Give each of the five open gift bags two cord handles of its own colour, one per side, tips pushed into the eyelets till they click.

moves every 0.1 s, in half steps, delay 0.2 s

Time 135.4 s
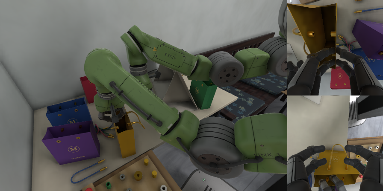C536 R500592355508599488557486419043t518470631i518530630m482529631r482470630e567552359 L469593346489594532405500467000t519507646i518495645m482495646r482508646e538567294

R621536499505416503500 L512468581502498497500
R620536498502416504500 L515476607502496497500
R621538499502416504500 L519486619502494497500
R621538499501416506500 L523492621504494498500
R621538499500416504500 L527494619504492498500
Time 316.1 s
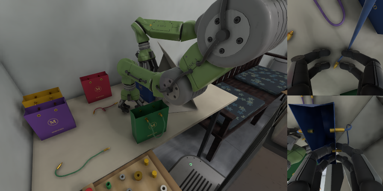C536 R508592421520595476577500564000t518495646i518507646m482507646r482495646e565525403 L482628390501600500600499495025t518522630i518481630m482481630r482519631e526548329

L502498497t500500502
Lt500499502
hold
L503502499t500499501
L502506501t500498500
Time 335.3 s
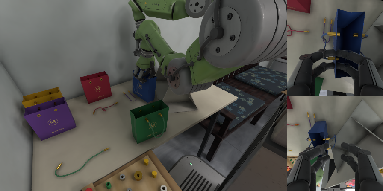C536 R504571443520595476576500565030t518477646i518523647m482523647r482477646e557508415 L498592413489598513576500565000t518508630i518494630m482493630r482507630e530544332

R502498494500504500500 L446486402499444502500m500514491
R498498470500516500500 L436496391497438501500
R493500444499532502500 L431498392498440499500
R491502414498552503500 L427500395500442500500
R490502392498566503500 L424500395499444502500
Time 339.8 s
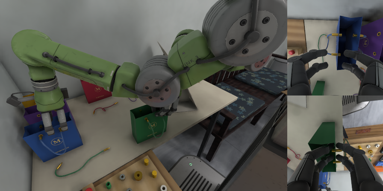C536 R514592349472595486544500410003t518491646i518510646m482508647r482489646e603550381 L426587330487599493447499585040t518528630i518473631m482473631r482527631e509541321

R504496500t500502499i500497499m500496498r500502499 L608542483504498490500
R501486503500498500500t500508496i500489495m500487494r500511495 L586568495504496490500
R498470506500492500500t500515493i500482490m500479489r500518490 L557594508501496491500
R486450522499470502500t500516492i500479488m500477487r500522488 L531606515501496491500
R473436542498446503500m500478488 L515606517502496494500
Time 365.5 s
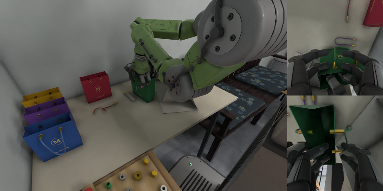C536 R506593422520595476577500564030t518477647i518522647m482523646r482477646e563523403 L491596409489598514437482576028t518522631i518478630m482478631r482522631e529547330

R502452501500502500500t501500500 L489468488497512498500
R503428507501504503500 L473472495494536491500
R504412519500510507500 L462480507491560485500
R507406542501524517500t499501499 L467486522488572485500
R508402562502534523500 L481488533488574493500
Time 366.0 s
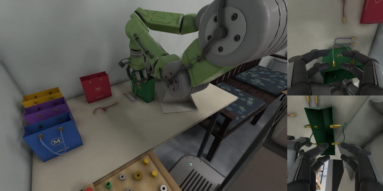C536 R506581423517596476578501562030t519476647i518523647m482523646r482477646e564520403 L488591407496599512451487586028t518522631i518478630m482478631r482522631e527545332

R511400569504540527500 L497486538489576498500
R516400572506542528500 L506482539492578502500
R528408575508542524500 L511480535495578504500
R542418576509540523500 L513482532498576506500
R560436578512538519500 L512484529502576508500
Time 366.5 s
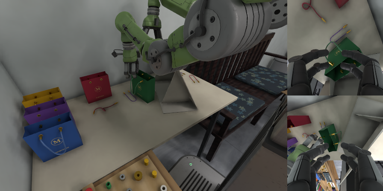C536 R508555440487597480592519534029t518477646i518523647m482523646r482477646e574515407 L485587417506600501519498598028t518522631i518478630m482478631r482522631e518536347

R576458579511534512500 L512488526503572507500
R589482573510530506500 L508490521502560504500
R596504565509524501500 L508492514502544504500
R600532552507516493500 L503496507503522502500
R600552537506510487500
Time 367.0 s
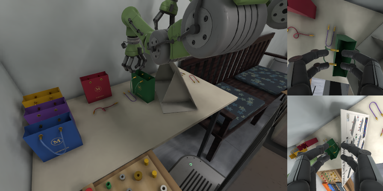C536 R527543461470595496595530506029t518477646i518523647m482523646r482477646e586516409 L487584424500600499573500568028t518522631i518478630m482478631r482522631e518531354

R597566523504506486500 L500500496500500500500
R592574516502502485500 L500498496
R588582511501500484500
R583590503499498483500
R579594498499496483500
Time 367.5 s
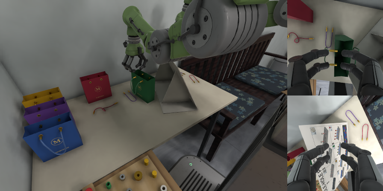C536 R553558470480598501598520500029t518477646i518523647m482523646r482477646e597522405 L488584424499600500577500564028t518522631i518478630m482478631r482522631e518531354

R578592497501494484500
R576592496501494484500
R571588496501496484500
R560572495501496487500
R543550496501498491500
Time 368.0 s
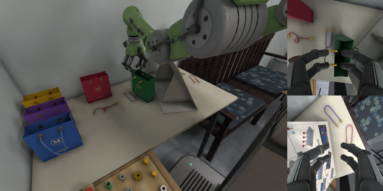C536 R574584471494600500600506504029t518477646i518523647m482523646r482477646e602530398 L488584424500600500577500564028t518522631i518478630m482478631r482522631e518531354

R521524497
hold
R501498498501500498500
hold
hold
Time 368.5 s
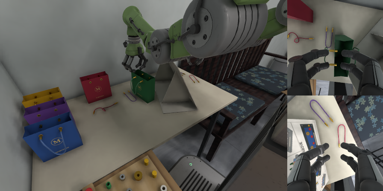C536 R582593470499600500600501505029t518477646i518523647m482523646r482477646e604534396 L488584424499600500577500564028t518522631i518478630m482478631r482522631e518531354

R499498497
hold
R498498496 L499498497
L498498496
hold
R499498497
hold
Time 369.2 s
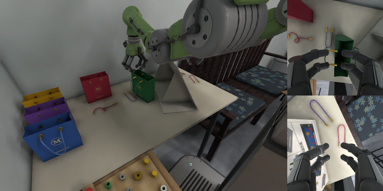C536 R582593470500600500600500505029t518477646i518523647m482523646r482477646e604534396 L487584424499600500577500564028t518522631i518478630m482478631r482522631e518531354

hold
Rt500496502i500505501m500505502r500496502
Rt500482505i500519504m500519504r500482504
Rt500465504i500536503m500536503r500464503
Rt500459499i500543499m500543499r500457499
Rt500471496i500533496m500533496r500466496
Rt500482496
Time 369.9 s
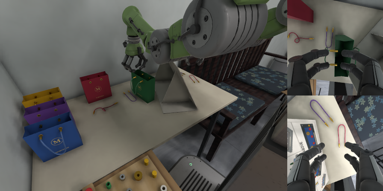C536 R582593470500600500600500505066t518458651i518541651m482541651r482460651e604534396 L487584424499600500577500564028t518522631i518478630m482478631r482522631e518531354

Rt500493498
Rt500496499
Rt500502500i500500499m500500499r500500499 Lt500499500m500501500r500499500
Rt500512500i500494500m500494500r500506500 L500504496t500495500i500505500m500505500r500495500
Rt500513500i500489500m500488500r500512500 L499510494
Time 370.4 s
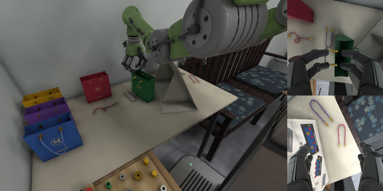C536 R582593470500600500600500505126t518426647i518573647m482573647r482427647e604534396 L487584424499600500577500564028t518522631i518478630m482478631r482522631e518531354

Rt500510499i500489500m500488500r500512500 L499520494m500505500r500495500
Rt500506499i500490499m500489499r500511499 L498530496501500498500t500498500i500505500m500505500r500495500
Rt500505500i500490500m500489500r500511500 L499536497t500498500m500505500r500495500
Rt500505500i500489500m500488500r500511500 L499534497t500497500i500504500m500505500r500495500
Rt500505500i500488500m500487499r500512500 L501528498t500496500i500505500m500505500r500495500
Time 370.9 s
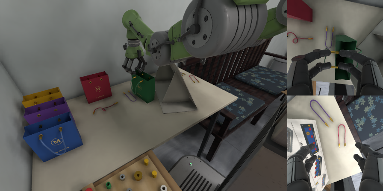C536 R582593470500600500600500505103t518441647i518560647m482559647r482441647e604534396 L487588424500600500577500564018t518517631i518483630m482484631r482516631e518533353

Rt500506500i500489498m500488495r500512496 L502522497t500496500m500505500r500495500
Rt500508500i500489493m500488489r500512491 L502512497t500496500i500505500m500505500r500495500
Rt500509500i500488487m500487486r500513485 Lt500496500i500505500m500505500r500495500
Rt500509496i500488486m500491489r500510488 L499500497t500496500i500505500m500505500r500496500
Rt500509492i500496493m500497494r500503493 Lt500496500i500505501m500500499r500500499
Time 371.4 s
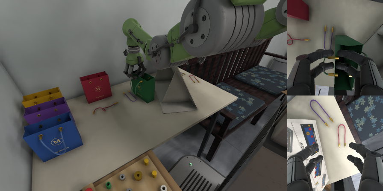C536 R582593470500600500600500505076t518450647i518542644m482539641r482460643e604534396 L487595424500600500577500564006t518511631i518489630m482491631r482508631e518535353

R502504497t500509489i500497496m500498498r500502498 Lt500495500i500499500r500500499
R503514495t500511489i500501500r500499500 Lt500498498i500503497m500505497r500494497
R507524493t500508497i500495497m500494498r500505498 L499488497t500496496i500509494m500512494r500489494
R510532492500498500500t500498501i500498499m500499500r500501500 L499472497500498500500t500493494i500515490m500516490r500485491
R513538491t500499497r500501500 L495456482500492500500m500516490
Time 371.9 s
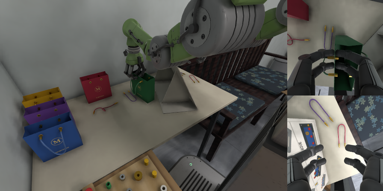C536 R582595470500600500600500505049t518466635i518531632m482530631r482469631e604534396 L487595424500600500577500564000t518507631i518492631m482492631r482507631e518535353

R514538490t500501495m500502501 L490448460500482500500i500513492m500515491r500485491
R512536489t500501498i500497499m500499499r500503499 L481460426500466500500
R512536489t500504499i500491497m500492497r500509497 L469480395500452500500
R511536490t500502499i500501500m500501500r500499500 L463494375498446499500
R511538490 L464498370498444499500
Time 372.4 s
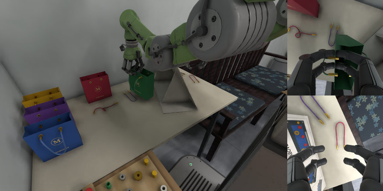C536 R585605468500600499600500506044t518469631i518529630m482528630r482471631e605538394 L484586416500600501567499574000t518507630i518494630m482494631r482507631e519534347

R510538492m500505502 L465500372498446499500
R508536495 L470500372497448501500
R505532496 L473500371497450501500
R502528497 L475500371497452501500
R502522497 L475500371498454499500
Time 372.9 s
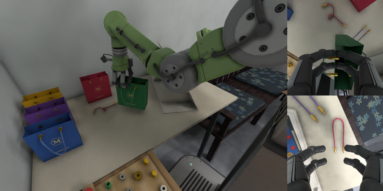C536 R587615467500600500600500506042t518471630i518529630m482529630r482471630e606540393 L475585383500600501524499597000t518507630i518494630m482494631r482507631e526539326

R501516498 L476502369498456499500
R501510498 L476502369497456501500
L478502370497456501500
L472500373497460501500
L463500375497464501500
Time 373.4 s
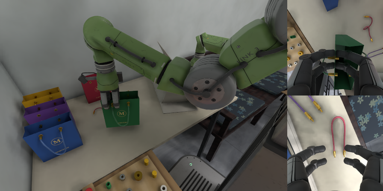C536 R588621466500600500600500506042t518471630i518529630m482529631r482471630e606542393 L468585349500600501483499598000t518507630i518494630m482494631r482507631e536539315

L452502385497470501500
L444504394498474499500
L434504406498482499500
L427504418497490501500
L424504426497494501500
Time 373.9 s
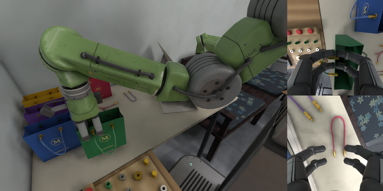C536 R588621466500600500600500506042t518471630i518529630m482529631r482471630e606542393 L457586318500600502453499588000t518507630i518494630m482494631r482507631e533539316

L425504431499494502500
L439520443
L457538459499498502500
L478542479
L491532492
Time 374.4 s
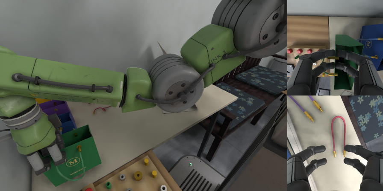C536 R588621466500600500600500506042t518471630i518529630m482529631r482471630e606542393 L438589299501600501447499585000t518507630i518494630m482494631r482507631e513537312

L499518497
hold
L504502500499500502500
hold
hold
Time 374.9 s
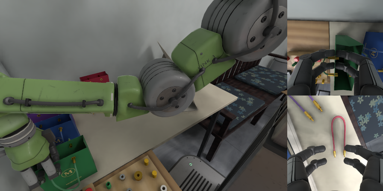C536 R588621466500600500600500506042t518471630i518529630m482529631r482471630e606542393 L435595296500600501447500585000t518507630i518494630m482494631r482507631e510539311

hold
hold
R503500502
hold
hold
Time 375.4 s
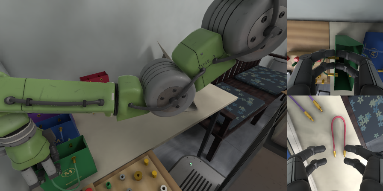C536 R588621466500600500600500506042t518471630i518529630m482529631r482471630e606542393 L435595296500600500447500585000t518507630i518494630m482494631r482507631e510539311

R501498498
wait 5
L503498499
hold
hold
hold
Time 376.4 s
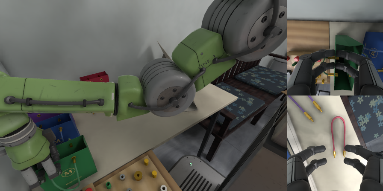C536 R588621466500600500600500506042t518471630i518529630m482529631r482471630e606542393 L435595297500600500447500585000t518507630i518494630m482494631r482507631e510539311

hold
R500504500499498497500t500507500i500495500m500495500r500505500 L501500498t500496497i500508495m500509495r500491495
R500510500500496496500 Lt500499500i500501500m500501500r500499500
R497516501502494494500i500495500m500495500r500505500 Lt500501500i500499500m500499500r500501500
R497520501502494494500i500495500m500495500r500505500 Lt500502500i500498500m500498500r500502500
R498520499500494496500i500495500m500495500r500505500 Lt500502499i500498499m500498499
R500518500t500501500i500495500m500495500r500505500 Lt500503500i500498500m500498500r500502500
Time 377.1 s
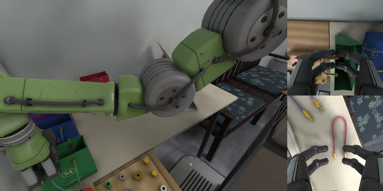C536 R587623467504600500600496509031t518478630i518525630m482524631r482476630e605542394 L435595296500600500447500585000t518508631i518492631m482493631r482508631e510539311

R502514501t500502500i500495500m500495500r500505500 L503498499t500508500i500492500m500491500r500508500
R503514499500500500500t500503500i500495500m500495500r500505500 L503494499t500512500i500487500m500487500r500513499
R503512499t500503500i500495500m500495500r500505500 L503480499t501510501
R501508498t500504500i500495500m500495500r500505500 L504460500t501505500r500507500
R501506498t500504500i500495500m500496500r500505500 L501436506
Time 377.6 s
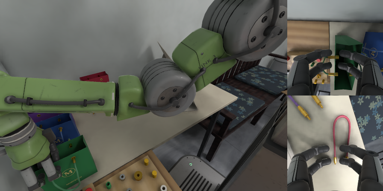C536 R587628467505600500599495511021t518480631i518517630m482516630r482483630e604543395 L435595296500600500447500585020t518519630i518483630m482482631r482518631e510539311

Rt500504500i500495500m500496501r500505500 L498424518
Rt500504500i500495500m500497501r500505500 L492444547
Rt500504500i500495500m500497501r500505500 L484472573
Rt500504500i500495500m500502501r500501500 L480488587
Rt500504500i500495500m500502501r500499500 L480494591
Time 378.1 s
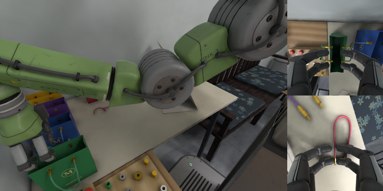C536 R587628467506600501599494511007t518486630i518510630m482509629r482490631e604543396 L434581303500600500447500585028t519522630i518478630m482478631r482522631e509534312

Rt500505500 L481494590
Rt500505500i500495500 L481494590
Rt500505500i500495500 L482494588
Rt500500499i500499499r500501499 L481494590
Rt500508494i500488492m500490495r500512493 L481492590
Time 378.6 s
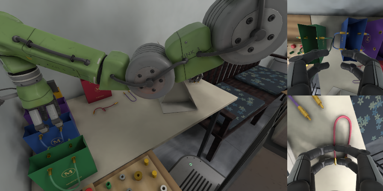C536 R587628467506600501599494511000t518492631i518505631m482510629r482489631e604543396 L428579327500600500447500585028t519522630i518478630m482478631r482522631e503533319

Rt500515489i500478483m500480487r500522485 L481492590
Rt500517487i500476480m500478484r500523483 L482494588
R502502497t500517487i500475480m500477484r500524483 L481494585
R502490497t500518486i500474478m500476483r500524482 L486494571
R501474491500502500500r500525481 L490494553
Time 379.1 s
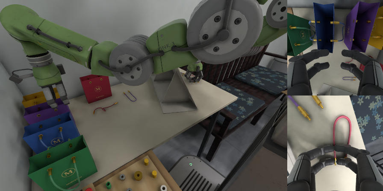C536 R587628467506600501599494511000t518492631i518505631m482510629r482491630e604543396 L422578351500600500447501585028t519522630i518478630m482478631r482522631e495531328

R496460465501514491500t501519485i500473477m500475481r500526480 L496496528
R491456428502528482500i500472476m500474480r500526479
R486460399500540474500t500520484i500472475r500527478
R483464381497546467500m500473479
R481466377496550469500
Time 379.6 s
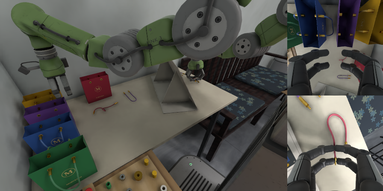C536 R586620457514599500599486497000t519492631i518505631m482510630r482491630e606542388 L420577362500600500447500585028t519522630i518478630m482478631r482522631e491529333

R482466379494550475500
R483460381494548484500
R488454388495544490500
R496468429496528495500i500471475
R499488471
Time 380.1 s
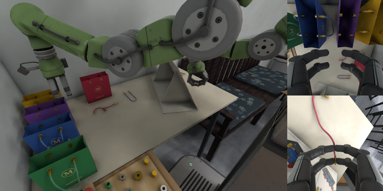C536 R581610424532594486583465457000t518492631i518505631m482510630r482491630e612539378 L420578361500600500447500585028t519522630i518478630m482478631r482522631e491529333

hold
hold
hold
R502500501
hold
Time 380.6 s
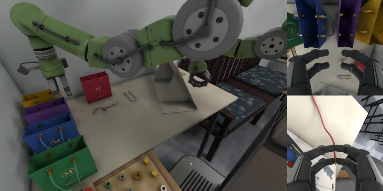C536 R580607418533593482579463451000t518492631i518505631m482510630r482491630e615537376 L420578361500600500447500585028t519522630i518478630m482478631r482522631e491529333

hold
hold
hold
L502498501
hold
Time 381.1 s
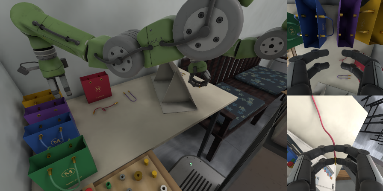C536 R580607418533593482579463451000t518492631i518505631m482510630r482491630e615537376 L420577361500600500447500585028t519522630i518478630m482478631r482522631e491529333

hold
R497472453505518503500
R493444406511534509500
R493430387513538513500
R491426390515536514500
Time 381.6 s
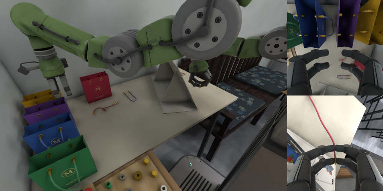C536 R579603412529594482575466444000t518492631i518505631m482510630r482491630e617536374 L420578362500600500447500585028t519522630i518478630m482478631r482522631e491529333

R480426393513534517500
R468428397509530520500
R452430403504522524500
R440434408501514529500
R427442413496508533500
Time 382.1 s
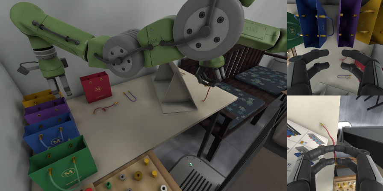C536 R573584384509599489559486420000t518492631i518505631m482510630r482491630e640533374 L420577361500600500447500585028t519522630i518478630m482478631r482522631e491529333

R417448419491504532500
R406462421492504528500
R398478426494508525500
R392502431495516518500
R390522438496524510500
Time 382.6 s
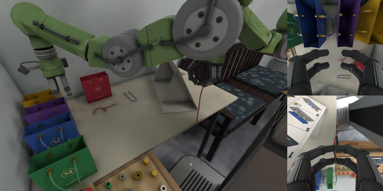C536 R550571362482598487555499417000t518492631i518505631m482509630r482491630e632541388 L420577361500600500447500585028t519522630i518478630m482478631r482522631e491529333

R390540449496534502500
R393554463496542502500
R399566481497550505500
R409572497497556508500r500528478
R421576512498562511500i500471474
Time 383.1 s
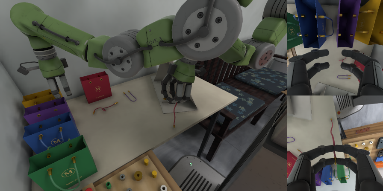C536 R520581349474596492529500404000t518492631i518505632m482509630r482491630e606548381 L420578361500600500447500585028t519522630i518478630m482478631r482522631e491529333

R431576523500564512500
R437576531500562512500r500528477 L504498500
R441576536501562513500
R447576540504560512500
R449572539504554509500
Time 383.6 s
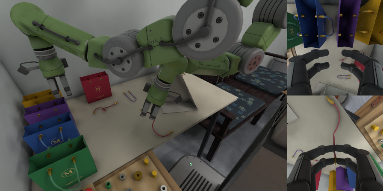C536 R500601355467594509474500403000t518492631i518505632m482510630r482491631e594551377 L420577361500600500447500585028t519522630i518478630m482478631r482522631e491529333

R451570540501548506500
R454566542500540500500
R459560545498526496500
R467552545494514494500
R476534537493508496500
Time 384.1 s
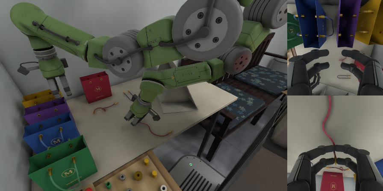C536 R487620366471593525436500424000t518492631i518505632m482510630r482491631e579549373 L420578361500600500447500585028t519522630i518478630m482478631r482522631e491529333

R487516525
R495504511
hold
hold
hold
